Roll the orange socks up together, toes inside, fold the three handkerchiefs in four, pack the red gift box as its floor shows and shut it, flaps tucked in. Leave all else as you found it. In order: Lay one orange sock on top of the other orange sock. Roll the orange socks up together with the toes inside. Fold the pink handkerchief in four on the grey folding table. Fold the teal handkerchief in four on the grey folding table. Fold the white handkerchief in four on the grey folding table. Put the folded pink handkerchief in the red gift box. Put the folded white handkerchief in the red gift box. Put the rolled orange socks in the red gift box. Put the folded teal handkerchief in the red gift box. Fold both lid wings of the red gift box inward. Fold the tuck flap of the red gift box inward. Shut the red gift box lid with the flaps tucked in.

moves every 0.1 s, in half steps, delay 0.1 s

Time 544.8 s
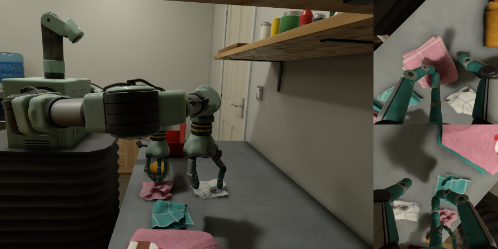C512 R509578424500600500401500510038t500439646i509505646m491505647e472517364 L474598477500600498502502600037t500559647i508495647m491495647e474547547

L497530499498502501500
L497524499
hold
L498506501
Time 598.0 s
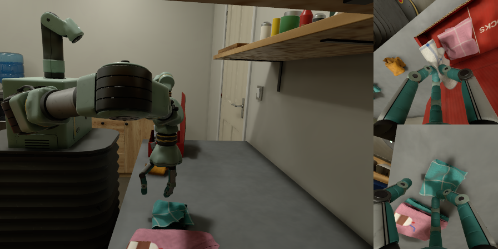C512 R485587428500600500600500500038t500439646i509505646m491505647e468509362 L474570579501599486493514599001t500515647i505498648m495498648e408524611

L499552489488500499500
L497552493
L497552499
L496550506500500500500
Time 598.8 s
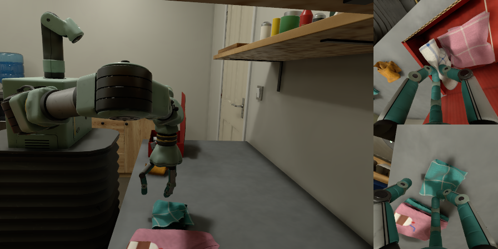C512 R485587428500600500600500500038t500439646i509505646m491505647e468509362 L474586579501598480493520598001t500515647i505498648m495498648e405529612

L496528544514500502500
L495530542516500501500
L495532540518500500500
L494532538518500500500
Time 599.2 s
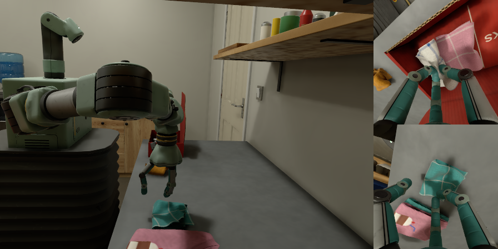C512 R485587428500600500600500500038t500439646i509505646m491505647e468509362 L473591587501599487493513599001t500515647i505498648m495498648e404530612

L495532536516500501500
L497532530513500500500
L498528523513500500500
L497520517
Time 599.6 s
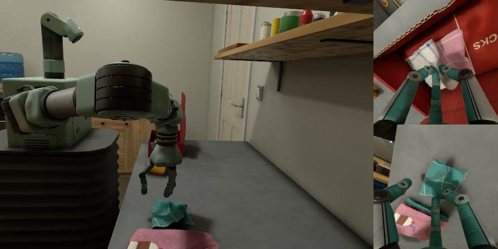C512 R485587428500600500600500500038t500439646i509505646m491505647e468509362 L473596593500600495493505600001t500515647i505498648m495498648e404530612

L498512510
hold
L498500501
hold
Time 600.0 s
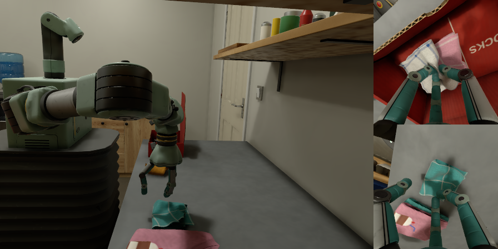C512 R485587428500600500600500500038t500439646i509505646m491505647e468509362 L473600596500600499493501600001t500515647i505498648m495498648e404531612

hold
L498500501502500499500
L499504503
L498508505
L498508505503500501500
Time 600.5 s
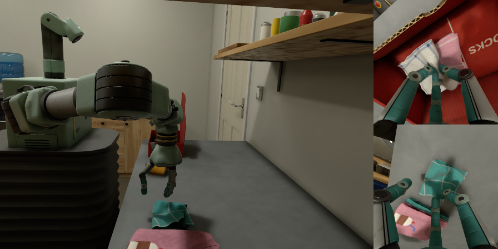C512 R485587428500600500600500500038t500439646i509505646m491505647e468509362 L473600596500600500493500600001t500515647i505498648m495498648e404531612

L497506504
hold
hold
hold
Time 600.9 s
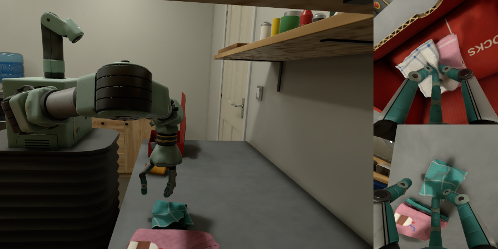C512 R485587428500600500600500500038t500439646i509505646m491505647e468509362 L473602597500600501493499600001t500515647i505498648m495498648e405532612

hold
Lt500505498i504497500m496497500
Lt500508500
Lt500510501
Lt500513503m498497500
Lt500513502i500499499m499499499
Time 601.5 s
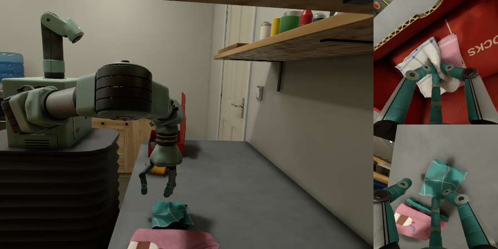C512 R485587428500600500600500500038t500439646i509505646m491505647e468509362 L473602597500600501493499600009t500520646i508496648m492497648e405532612

Lt500512501
Lt500511500m500500499
Lt500511500
Lt500511500
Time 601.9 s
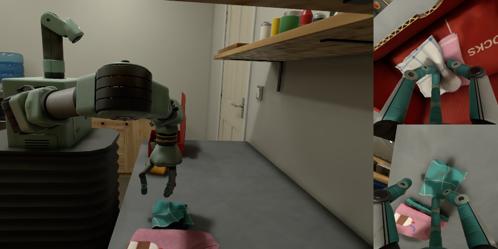C512 R485587428500600500600500500038t500439646i509505646m491505647e468509362 L473602597500600501493499600021t500535649i508495647m491495647e405532612

Lt500511499
Lt500511499
Lt500511498
Lt500509499
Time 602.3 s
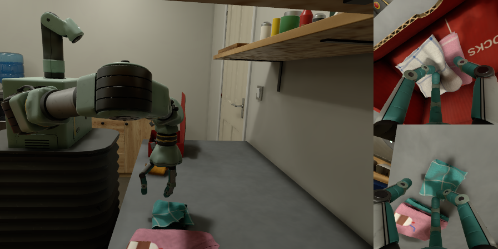C512 R485587428500600500600500500038t500439646i509505646m491505647e468509362 L473602597500600501493499600030t500549648i508495647m491495647e405532612

hold
hold
hold
L499486498
L499472498499500498500
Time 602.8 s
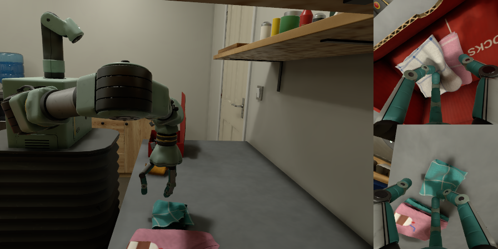C512 R485587428500600500600500500038t500439646i509505646m491505647e468509362 L473602597500600501493499600037t500560647i508495647m491495647e405532612

L499454498
L499438498
L499424494
L500414487
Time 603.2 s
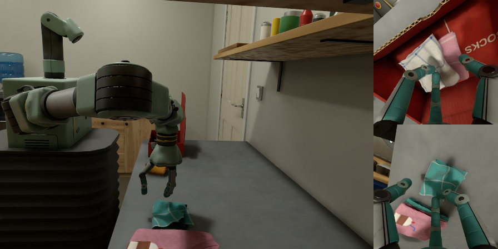C512 R485587428500600500600500500038t500439646i509505646m491505647e468509362 L473597597500600500493500600037t500560647i508495647m491495647e404530612

L499412474
L499416461
L500430443e525478493
L502444428
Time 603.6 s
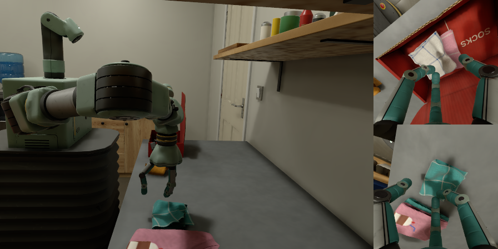C512 R485587428500600500600500500038t500439646i509505646m491505647e468509362 L473584594501600500493500600037t500560647i508495647m491495647e404528612

L502458420
L501468413
L500476410
L500480407
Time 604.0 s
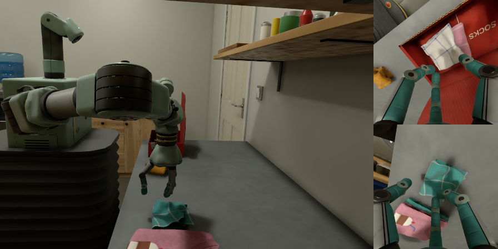C512 R485587428500600500600500500038t500439646i509505646m491505647e468509362 L473577583500600500493500600037t500560647i508495647m491495647e409525611

L500484405
L500488405
L500490405
L498494406
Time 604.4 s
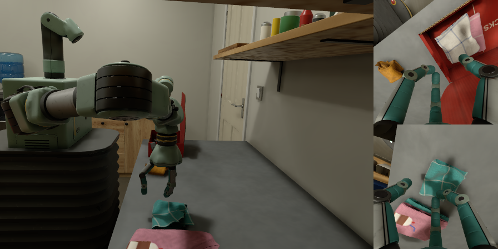C512 R485587428500600500600500500038t500439646i509505646m491505647e468509362 L474574569501600500493500600037t500560647i508495647m491495647e416524609

L498496406
L498498406e566498471
L495500405e570494465
L495500405e571496462
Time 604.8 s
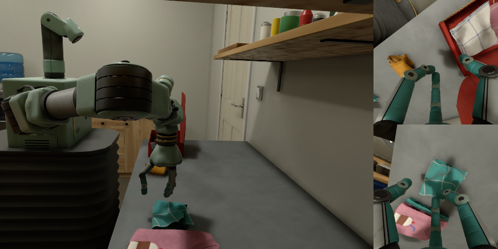C512 R485587428500600500600500500038t500439646i509505646m491505647e468509362 L474574554500600500493500600037t500560647i508495647m491495647e426524605

L495502405e573506459
L496504407e573508457
L494506412
L496508420
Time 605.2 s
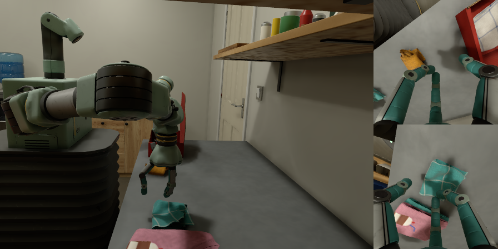C512 R485587428500600500600500500038t500439646i509505646m491505647e468509362 L474574540500600500493500600037t500560647i508495647m491495647e437524599

L495506434
L496506449
L495502467
hold
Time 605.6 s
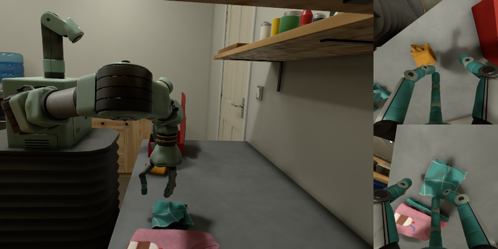C512 R485587428500600500600500500038t500439646i509505646m491505647e468509362 L473576529500600500493500600037t500560647i508495647m491495647e446525593

hold
hold
L497498499
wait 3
L498498501
hold
hold
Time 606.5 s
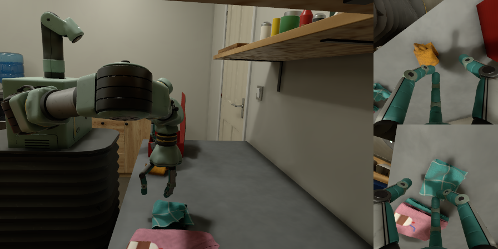C512 R485587428500600500600500500038t500439646i509505646m491505647e468509362 L473576527500600500493500600037t500560647i508495647m491495647e447526591

L499500494t500474500i521488500m479488500
L499500487503502501500
L498500477506502499500t500480499
L498502468509502500500
L498504459511502499500
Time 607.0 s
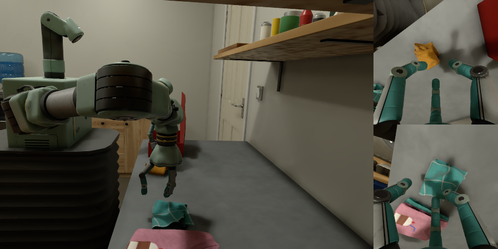C512 R485587428500600500600500500038t500439646i509505646m491505647e468509362 L473577525500600501493499600048t500536647i526485647m473485647e449526590

L498506453513502500500
L497510451516502501500
L497512451518502500500
L497516451520504500500
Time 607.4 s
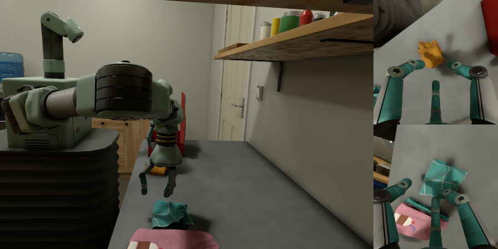C512 R485587428500600500600500500038t500439646i509505646m491505647e468509362 L473578519500600508495492600052t500534647i529483647m471483647e457525582

L498520453522504501500
L497522455524504500500
L497526457527504501500
L496532462529506502500
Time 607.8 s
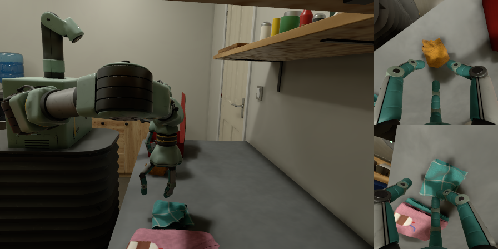C512 R485587428500600500600500500038t500439646i509505646m491505647e468509362 L473581512500598519496481598052t500534647i529483647m471483647e465523570

L496538469534506502500
L497544479536508501500
L496546486538508500500
L497548493537510498500
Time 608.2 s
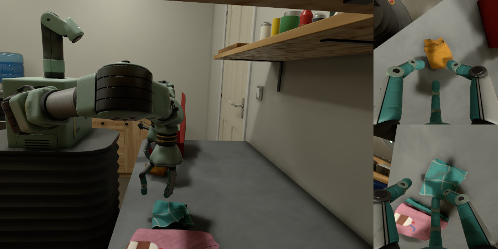C512 R485587428500600500600500500038t500439646i509505646m491505647e468509362 L473587507500593536500464593052t500534647i529483647m471483647e473523555

L496548495535510499500
L496548497530508499500
L497550499526504499500
L497550504519502498500
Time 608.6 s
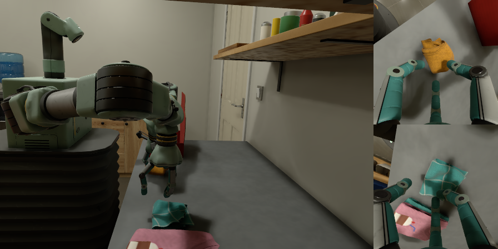C512 R485587428500600500600500500038t500439646i509505646m491505647e468509362 L473594506502585553504447585052t500534647i529483647m471483647e477524542

L499548507514500498500
L499538516
L499526522506500499500
L499514525
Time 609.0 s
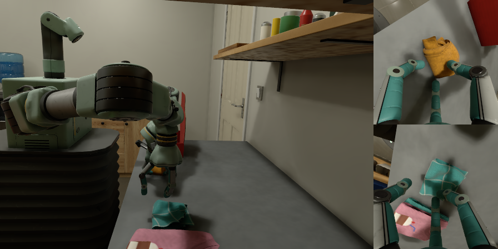C512 R485587428500600500600500500038t500439646i509505646m491505647e468509362 L473601507503580560504440580052t500534647i529483647m471483647e478528536

L499506525
hold
hold
hold
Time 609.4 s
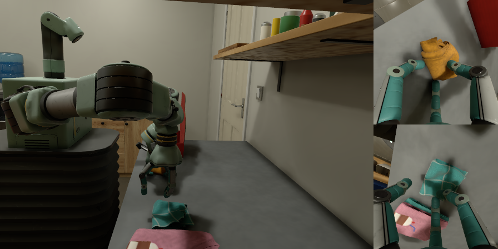C512 R485587428500600500600500500038t500439646i509505646m491505647e468509362 L473604510503579562504438579052t500534647i529483647m471483647e478529538

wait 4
L497498504
hold
hold
L499498503
hold
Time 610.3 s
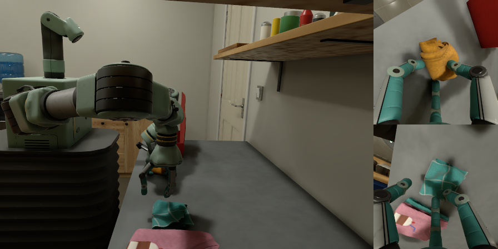C512 R485587428500600500600500500038t500439646i509505646m491505647e468509362 L473604511503579562504438579052t500534647i529483647m471483647e478529539

hold
L497498504t500494500i495503500m505503500
L498498505
Lt500494500i495503500
L498500505t500494500i495503500m505503500
L498500505t500494500i495503500m505502500
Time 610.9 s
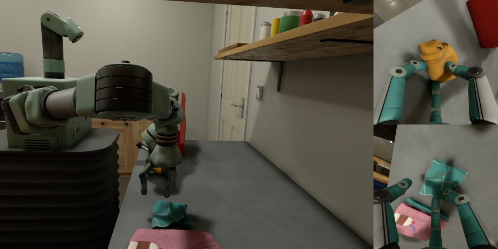C512 R485587428500600500600500500038t500439646i509505646m491505647e468509362 L473604512503579562504438579043t500529647i525485647m474485647e478529539

L499500507t500494500i495503500m505503500
Lt500494500i494503500m505503500
L499500507t500494500i494503500m505503500
Lt500494499i494504499m505503499
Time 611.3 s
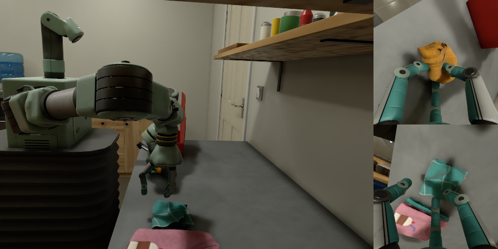C512 R485587428500600500600500500038t500439646i509505646m491505647e468509362 L473604512503579562504438579029t500521647i520488647m480488647e477529540

L497500508t500494499i494504499m505503499
Lt500494500i494504499m505503500
L497500508t500495500i494503499
Lt500494499i494504499m505503500
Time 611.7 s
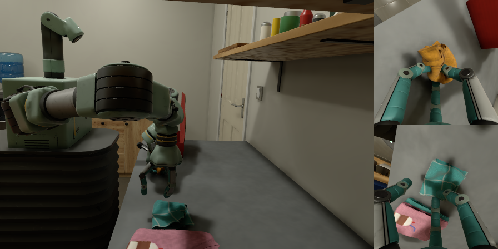C512 R485587428500600500600500500038t500439646i509505646m491505647e468509362 L473604513503579562504438579019t500516647i515491647m484491646e477529540

L499500507498500501500t500492499i493504499m506503499
L499500507t500497499i498502499m506504499
L499500507i498502498m507504499
L499500507t500495498i494504497m503502498
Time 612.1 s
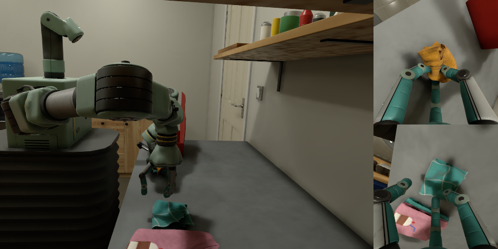C512 R485587428500600500600500500038t500439646i509505646m491505647e468509362 L473604514503579561504439579014t500514649i514491649m487492648e477529541

L499500507t500491496i489507495m507504495
L497500508t500488495i485509493m511506493
Lt500487494i484510492m513508493
L498500505m512507493
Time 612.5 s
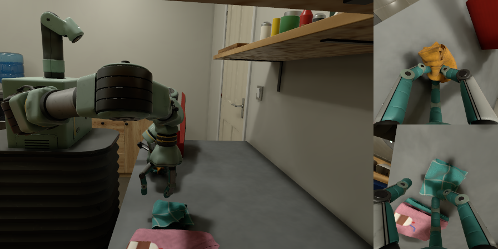C512 R485587428500600500600500500038t500439646i509505646m491505647e468509362 L473605514503579561504439579012t500513648i513492648m489493647e477529542

hold
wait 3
L497494504502502499500
L496488502
L496480502505502497500
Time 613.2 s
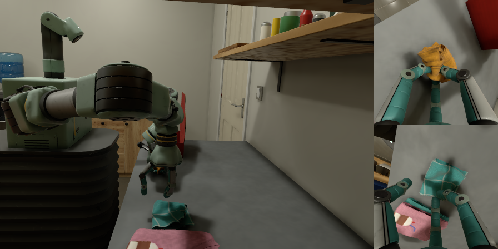C512 R485587428500600500600500500038t500439646i509505646m491505647e468509362 L473605515503579561504439579010t500512648i513492648m490494646e477529543

L498472501506500499500
L498464501508500498500
L496460502509498500500
L496456502508498498500
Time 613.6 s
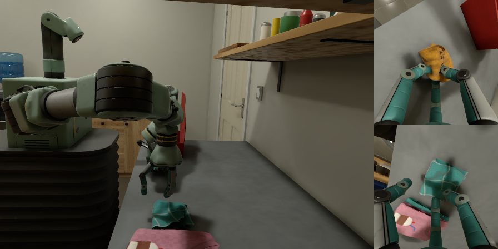C512 R485587428500600500600500500038t500439646i509505646m491505647e468509362 L473602515504577563505437577010t500512648i513492648m490494646e477526541

L496456502509498500500
L497454504508496498500
L497456504509496500500
L496458506508494498500
